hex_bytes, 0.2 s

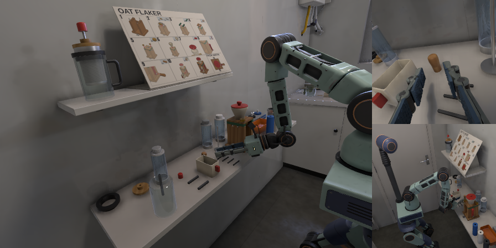R 116 427 782, -92 28 26, 30 10 95, 38. Base. Camera 480, -4 33 94, 99 11 0

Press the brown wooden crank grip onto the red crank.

8017F886C7DE82E717B8C800800800
